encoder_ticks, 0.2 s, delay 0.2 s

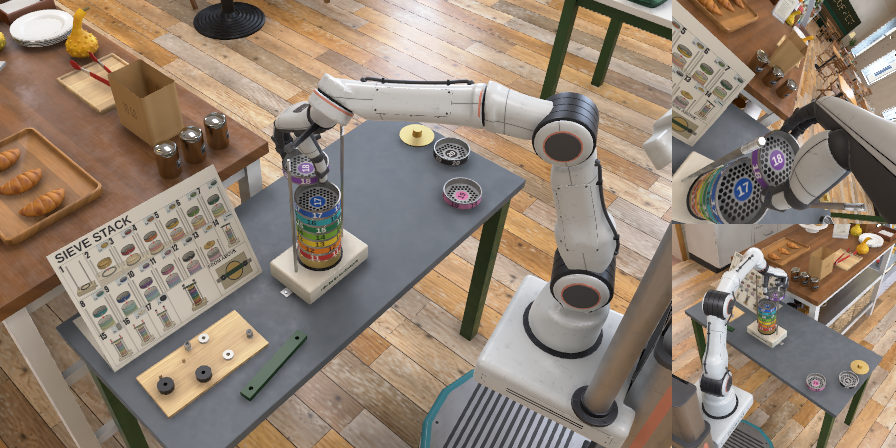R joints -14 12 88 -49 64 23, 693 64 305, -4 -17 -99, 96 -29 1, 98, tips 21 7 177, 34 126 178, 9 127 178, -14 61 80, -31 60 72. Torso joints 428. Base. Camera 7 1006 1303, 38 -59 -72, -84 -54 0
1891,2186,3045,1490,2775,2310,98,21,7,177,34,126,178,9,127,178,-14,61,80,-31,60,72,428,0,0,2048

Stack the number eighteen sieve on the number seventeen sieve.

1858,2107,3160,1508,2723,2320,84,22,20,177,34,119,179,9,120,177,-14,62,79,-31,60,72,428,0,0,2048
